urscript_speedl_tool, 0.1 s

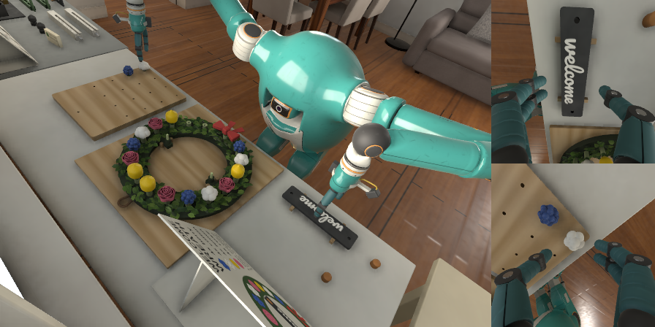R -319 554 1024, 1 100 -1, -13 1 99, 64, tips 0 -41 145, 12 40 147, -12 40 146. L 320 569 407, 1 100 0, -68 1 -73, 80, tips 0 49 146, 12 -48 147, -12 -48 147. Base. Camera 1413, 12 74 67, 99 -16 0

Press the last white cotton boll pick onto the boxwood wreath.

speedl(in_tool([0.000, 0.006, 0.071, 0.00, 0.00, 0.00]), a=5) # right
rq_move(145) # right
set_thumb([0.000, 0.026, 0.000]) # right
set_index([0.000, -0.027, 0.000]) # right
set_middle([0.000, -0.027, 0.000]) # right
speedl(in_tool([0.000, 0.000, 0.000, 0.00, 0.00, 0.00]), a=5) # left
rq_move(93) # left
set_thumb([0.000, 0.000, 0.000]) # left
set_index([0.000, 0.000, 0.000]) # left
set_middle([0.000, 0.000, 0.000]) # left
set_base([0.000, 0.000, 0.00])
